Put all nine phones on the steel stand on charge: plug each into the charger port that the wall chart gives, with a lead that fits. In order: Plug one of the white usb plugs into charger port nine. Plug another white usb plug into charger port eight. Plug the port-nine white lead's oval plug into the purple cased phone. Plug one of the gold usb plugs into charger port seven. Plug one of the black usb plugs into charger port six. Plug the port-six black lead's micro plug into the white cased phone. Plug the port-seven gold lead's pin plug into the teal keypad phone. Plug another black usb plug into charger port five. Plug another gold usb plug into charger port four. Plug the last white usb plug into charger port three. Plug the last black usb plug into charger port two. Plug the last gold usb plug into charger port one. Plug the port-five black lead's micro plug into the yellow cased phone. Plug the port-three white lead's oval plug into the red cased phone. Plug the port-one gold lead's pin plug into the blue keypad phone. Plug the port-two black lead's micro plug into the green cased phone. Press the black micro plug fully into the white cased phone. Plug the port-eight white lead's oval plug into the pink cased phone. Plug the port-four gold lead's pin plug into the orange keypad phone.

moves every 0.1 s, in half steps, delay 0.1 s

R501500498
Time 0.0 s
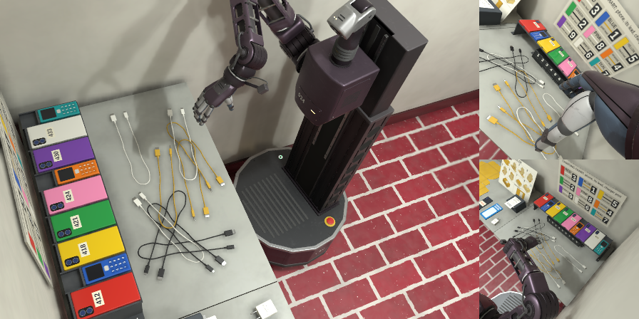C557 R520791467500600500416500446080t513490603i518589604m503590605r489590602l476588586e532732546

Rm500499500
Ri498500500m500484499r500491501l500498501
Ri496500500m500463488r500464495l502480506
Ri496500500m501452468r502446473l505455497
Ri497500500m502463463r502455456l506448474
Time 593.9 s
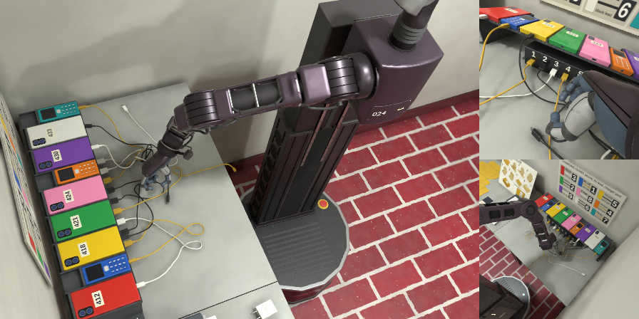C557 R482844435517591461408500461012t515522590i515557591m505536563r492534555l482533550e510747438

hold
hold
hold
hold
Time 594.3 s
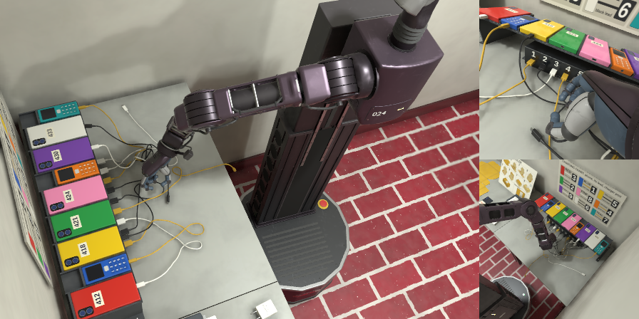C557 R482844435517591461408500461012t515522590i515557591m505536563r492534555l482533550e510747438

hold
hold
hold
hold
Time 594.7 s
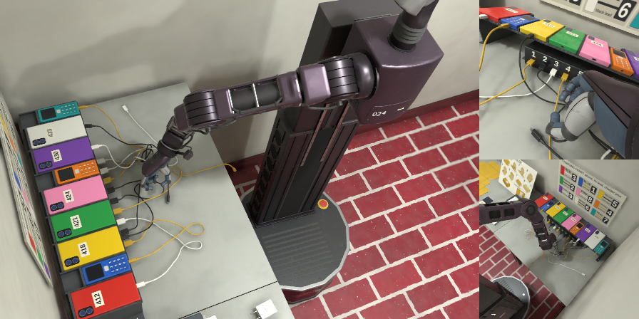C557 R482844435517591461408500461012t515522590i515557591m505536563r492534555l482533550e510747438

hold
R512502500504508500500t500505500i500495500
R519508499508518502500
R526514498511526504500
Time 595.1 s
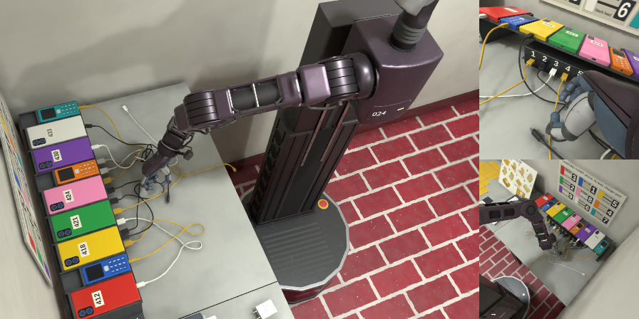C557 R482845435516591462407501462011t515523590i514556591m505536563r492534555l482533550e510747437

R529522497514532503500t500501499i500499499
R529528497516534504500t500501500i500499500
R526532498516534504500t500499499i500497499l500500499
R522532501512526502500t500500501i500499501l501500500
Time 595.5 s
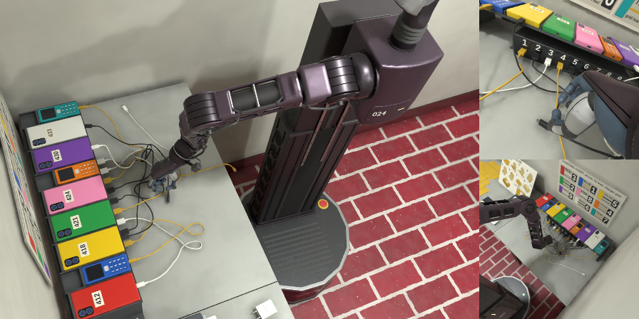C557 R487849435506594468401501483005t515527590i515552591m506536562r492534555l482533550e511746434

R518530501509518500500t500501499i500498499m500500499l500500499
R512524500504510500500t500499501i500501501m499500500l500500501
R508518498t500501500
R505508498t500500501
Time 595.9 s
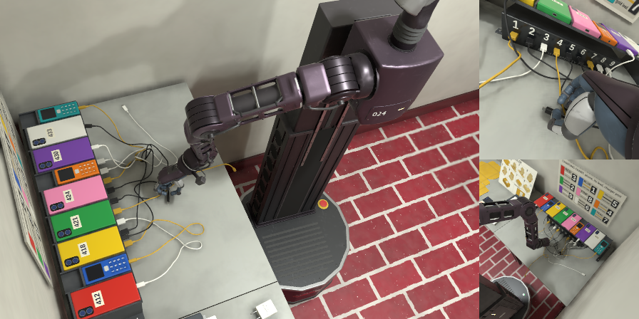C557 R490855436501596474400501497003t515527590i515551591m505536562r492534555l482533550e512750434

hold
hold
Rl500500499
hold
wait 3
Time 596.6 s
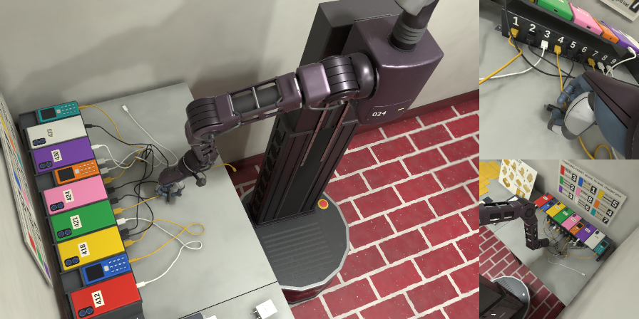C557 R490857436501596474400500497004t515527591i515552592m505536562r492534555l482533550e512751434

R500498500
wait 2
R503500499
hold
R504502500499496502500
R508508502496492503500
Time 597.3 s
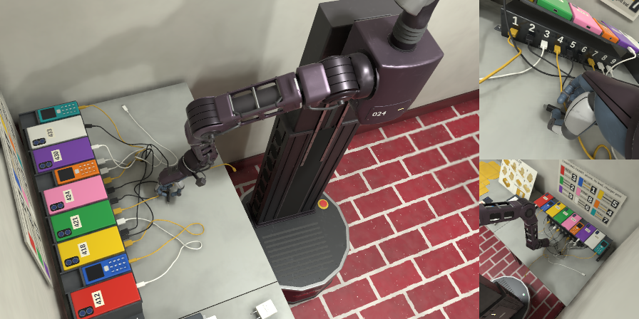C557 R490857436501596473400500497004t515527591i515552592m505536562r492534555l482533550e512751435

R510512503496492500500
R506512501496494500500
R502508501
R498504499
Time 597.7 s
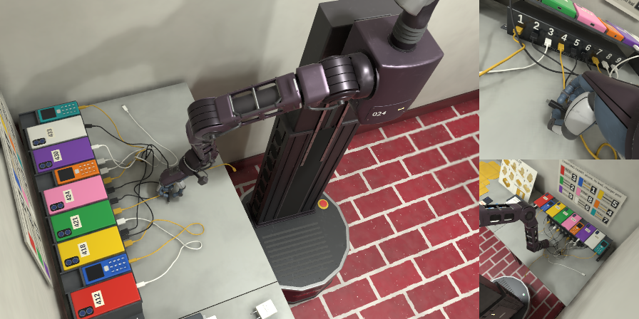C557 R491859436502596471400500492004t515527591i515551591m505536562r492534555l482533550e513754436

R498504499
R496504498
R496504498i499501501
R496506498
